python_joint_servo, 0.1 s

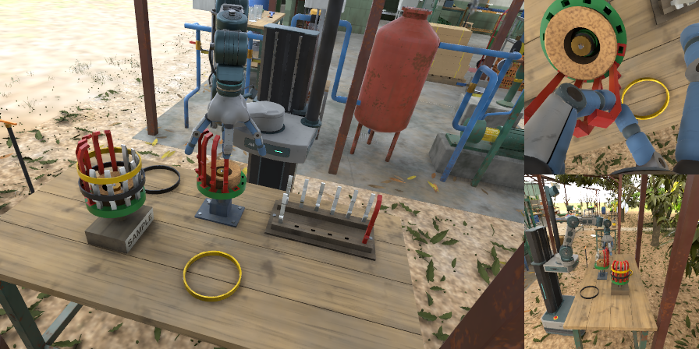R joints 48 -71 12 91 0 77 -4, 520 26 277, 0 0 -100, 89 45 1, 3, tips 0 -7 156, 97 0 156, 0 14 157, -97 0 156. Torso joints 565. Base. Camera 1211 314 714, -80 -21 -56, -32 94 10
arm.servo_j([0.831, -1.232, 0.209, 1.583, -0.007, 1.345, -0.063])
arm.gripper.move(0.003)
arm.move_thumb(0.000, -0.007, 0.156)
arm.move_index(0.097, 0.000, 0.156)
arm.move_middle(0.000, 0.014, 0.157)
arm.move_ring(-0.097, 0.000, 0.156)
torso.move(0.565)
base.move(0.000, 0.000, 0.000)

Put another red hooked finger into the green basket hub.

arm.servo_j([0.828, -1.230, 0.207, 1.581, -0.006, 1.348, -0.046])
arm.gripper.move(0.001)
arm.move_thumb(0.000, -0.008, 0.156)
arm.move_middle(0.000, 0.015, 0.157)
